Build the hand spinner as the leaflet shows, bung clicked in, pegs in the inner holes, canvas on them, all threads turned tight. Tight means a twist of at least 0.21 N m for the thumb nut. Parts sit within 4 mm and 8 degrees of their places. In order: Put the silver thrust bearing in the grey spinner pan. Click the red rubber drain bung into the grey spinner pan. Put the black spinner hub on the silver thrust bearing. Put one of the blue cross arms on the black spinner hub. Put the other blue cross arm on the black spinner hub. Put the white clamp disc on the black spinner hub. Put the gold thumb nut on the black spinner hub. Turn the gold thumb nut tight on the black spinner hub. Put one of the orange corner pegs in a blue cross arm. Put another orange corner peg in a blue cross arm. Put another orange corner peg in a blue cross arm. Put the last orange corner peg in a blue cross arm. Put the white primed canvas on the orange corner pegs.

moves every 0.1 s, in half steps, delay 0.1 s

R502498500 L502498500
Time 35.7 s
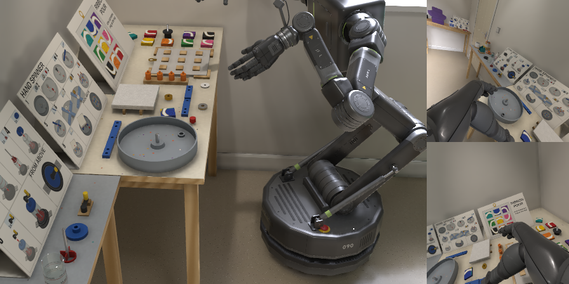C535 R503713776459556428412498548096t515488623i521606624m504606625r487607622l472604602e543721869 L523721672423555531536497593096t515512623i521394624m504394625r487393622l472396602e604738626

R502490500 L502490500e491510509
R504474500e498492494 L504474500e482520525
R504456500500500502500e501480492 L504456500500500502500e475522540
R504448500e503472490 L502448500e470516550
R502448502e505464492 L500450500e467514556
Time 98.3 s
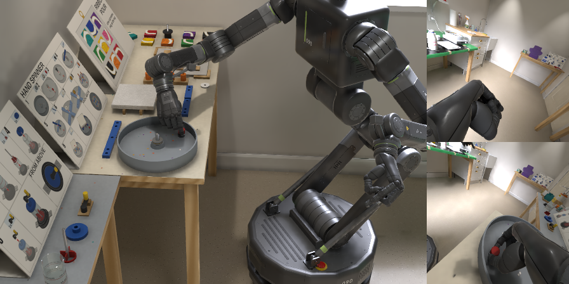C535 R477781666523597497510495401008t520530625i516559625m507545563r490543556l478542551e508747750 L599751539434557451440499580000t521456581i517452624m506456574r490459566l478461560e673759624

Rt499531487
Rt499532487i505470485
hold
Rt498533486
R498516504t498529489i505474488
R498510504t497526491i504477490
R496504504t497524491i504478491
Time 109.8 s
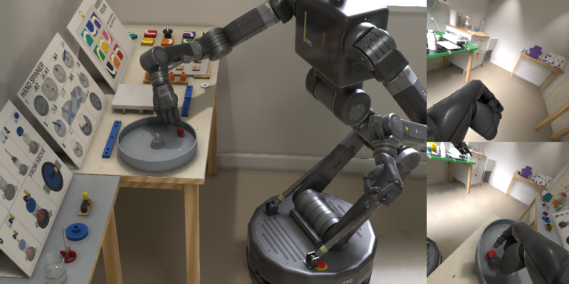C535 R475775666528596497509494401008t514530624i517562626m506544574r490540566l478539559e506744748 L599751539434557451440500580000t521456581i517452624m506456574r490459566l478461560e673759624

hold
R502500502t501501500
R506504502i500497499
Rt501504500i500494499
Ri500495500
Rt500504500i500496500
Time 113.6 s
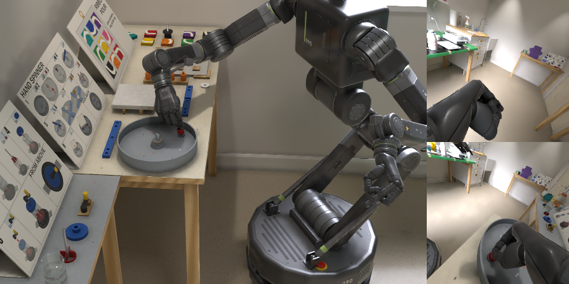C535 R477777666528596497509494401000t513541624i517549625m506545563r489543556l478542551e507746749 L599751539434557451440499580000t521456581i517452624m506456574r490459566l478461560e673759624

R506516498
R506518498
R506518498
R506520498
hold
R504522498
hold
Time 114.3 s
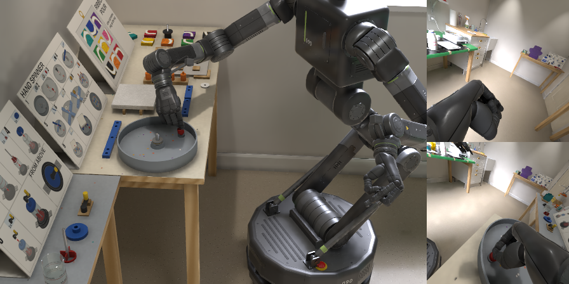C535 R477777666527596497509494401000t512541623i517548625m506545563r489543556l478542551e508746749 L599751539434557451440500580000t521456581i517452624m506456574r490459566l478461560e673759624

hold
R504524498
R504526498
R504530498
R506532498t507533483
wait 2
R504532500504500498500
R504532500506500498500
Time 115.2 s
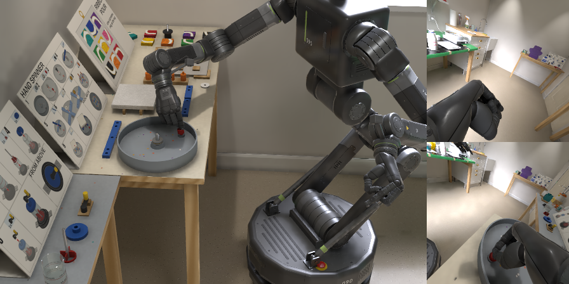C535 R477777666527596497509494401000t512541623i517548625m506545563r489543556l478542551e508746748 L599751539434557451440500580000t521456581i517452624m506456574r490459566l478461560e672759624

R504532500508500499500
R504532502508498499500
R504532502508498499500
R504532504
R504532504504500498500i506470481
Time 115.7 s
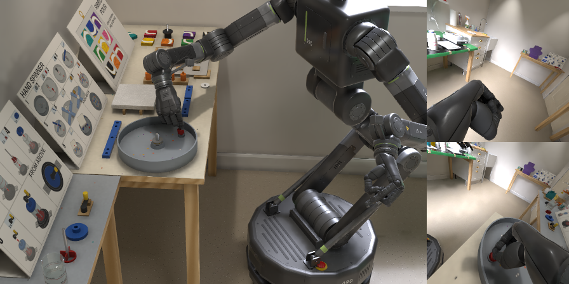C535 R477777666526596501509499400000t512541624i517547624m506545563r489543556l478542551e507745747 L599751539434557451440499580000t521456581i517452624m506456574r490459566l478461560e672759624

hold
hold
R504520504t506529486i505474485
R502510502t505526489i504477488
R500498502t505523490i504479489
R500488500t505522491i503480490
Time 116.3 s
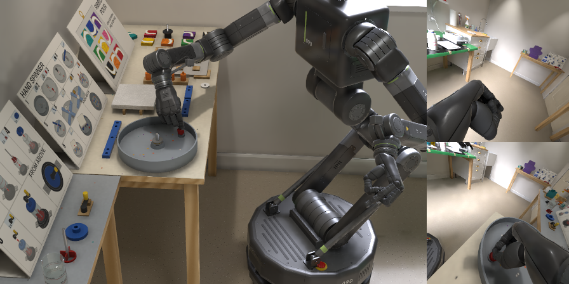C535 R477777666527596502509500400000t512541624i517549625m506545563r489543556l478542551e507744747 L599751539434557451440500580000t521456581i517452624m506456574r490459566l478461560e673759624

R500488500500500500500t505512495i502489495m500500502r500499502l500499501
Rt503495500i499508500m500500506r500499503l501498505
Rt502483501i498521501m500497509r500498508l501499506
R498498502t501482501i498521501m500499508r500499505l501498507
Ri498514500m500500502
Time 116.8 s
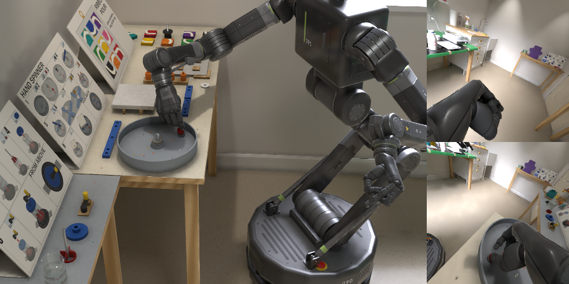C535 R477776666527596503509500400012t515528624i516567626m506543572r490541563l478540557e507744747 L599751539434557451440500580000t521456581i517452624m506456574r490459566l478461560e673759624

Rm500501502r500500502
Rm500500502
Rr500500502
hold
R500500502r500499501
R500508504499500508500r500499501
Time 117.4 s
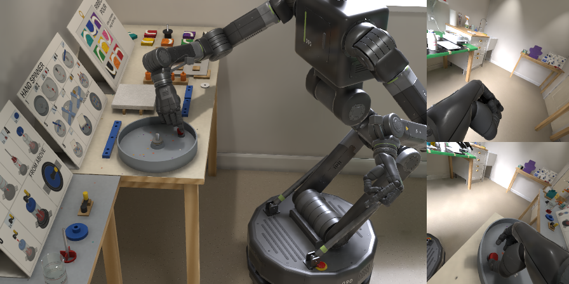C535 R477776666527596502509500400020t515522624i515571625m506543574r490541565l479539559e506744747 L599751539434557451440500580000t521456581i517452624m506456574r490459566l478461560e673759624

R498516506499500514500
R497522508499500518500
R497520508497500518500
R500514506
hold
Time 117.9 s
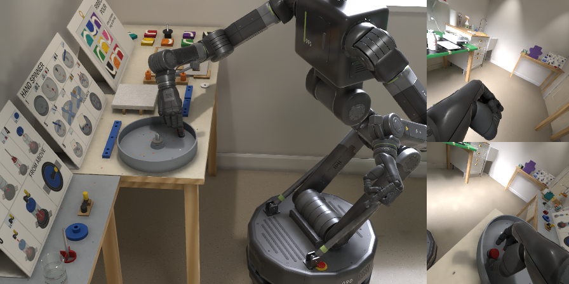C535 R477780667515599501509499400020t515522624i515571625m506543574r490540566l479539559e508747751 L599751539434557451440500580000t521456581i517452624m506456574r490459566l478461560e673759624

hold
hold
R496498504493500491500
R494500505483498485500
R493502507478498478500
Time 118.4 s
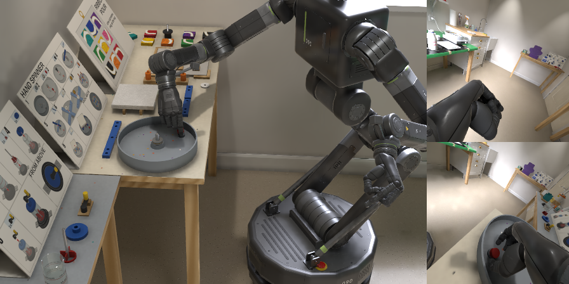C535 R476780667518598498509496401020t515522624i515571625m506543574r490540566l479539559e508747751 L599751539434557451440499580000t521456581i517452624m506456574r490459566l478461560e673759624

R493502507478500478500
R496502506485500485500
hold
R500498500
hold
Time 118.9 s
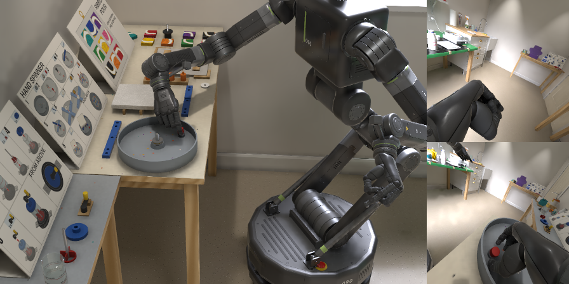C535 R476780667530595486509483402020t515522624i515571625m506543574r490540566l479539559e510750751 L599751539434557451440499580000t521456581i517452624m506456574r490459566l478461560e673759624

Rt500506500i500495500
Rt500512500i500489500
Rt500508500i500491500
Rt500505499i500495499m500500499
Rt501510497i502493497m500500497r500500497l500501498
Rt501516495i502487495l501500497
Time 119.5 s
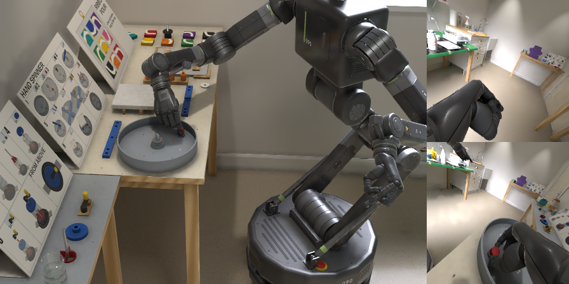C535 R476780667529595486509483402008t515530624i516563625m506543573r490540565l478539559e510750751 L599751539434557451440500580000t521456581i517452624m506456574r490459566l478461560e673759624

Rt501515495m500500497r500500497l501501497
Rt501517495i502486496m500500497r500500497l501501497
Rm500500497
Rm500500497r500500497l500500498
Ri502486495m500500497r500501497l500500498
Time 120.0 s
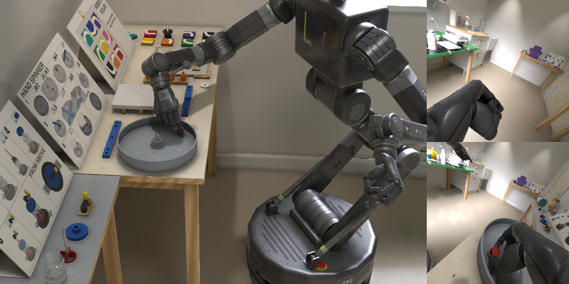C535 R476780667529595486509483402007t515531624i516562625m507544568r490540560l479540554e510749751 L599751539434557451440500580000t521456581i517452624m506456574r490459566l478461560e673759624

hold
R500498500m500500497r500501498l500501498
R500496500502500502500
R502496498509500509500
R504496494517500517500m500501498r500501499l500501499
R507496493522500522500
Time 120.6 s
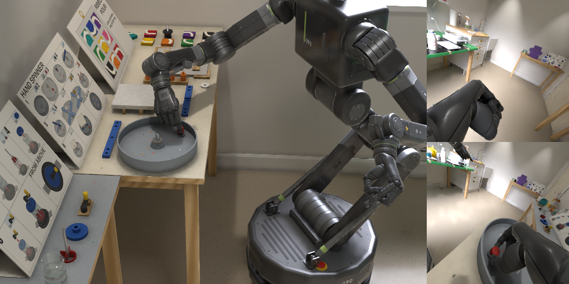C535 R476780667527595488509485402007t515531624i515562625m507544564r490541557l478541552e509749752 L599751539434557451440500580000t521456581i517452624m506456574r490459566l478461560e673759624

R507496493522500522500
R504496496515500515500r500501499
hold
hold
hold
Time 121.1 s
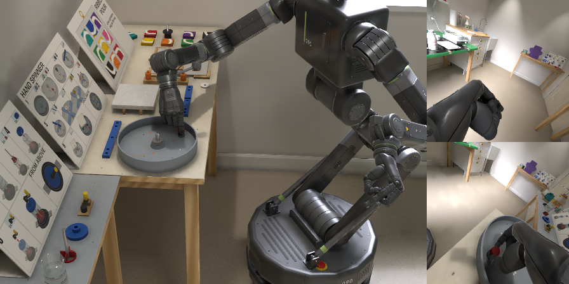C535 R477779666513599502510501401007t515531624i515562625m507545563r490543556l478542551e508747751 L599751539434557451440499580000t521456581i517452624m506456574r490459566l478461560e673759624

hold
hold
R500500502t503525491i504477491m500500501
R500502504t504532486i506470486
R500504504t504532485i506470485
R498506502t504533485i506468485m500501500
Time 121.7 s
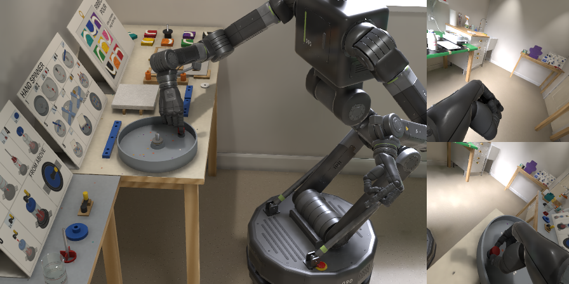C535 R477779666514599502510501401006t515532624i515562625m507544563r490543556l478542551e508747751 L599751539434557451440500580000t521456581i517452624m506456574r490459566l478461560e673759624

R498508502
R500510502m500500499
R500512502
R500514502
hold
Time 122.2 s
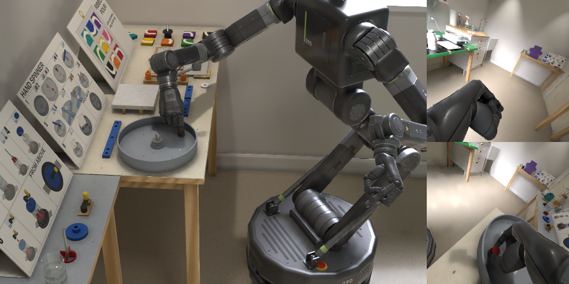C535 R477780667513599502510500401006t515532624i516562625m507545563r490543556l478542551e508747751 L599751539434557451440499580000t521456581i517452624m506456574r490459566l478461560e673759624

hold
R498516504
R498520504
R498522504
R500522504
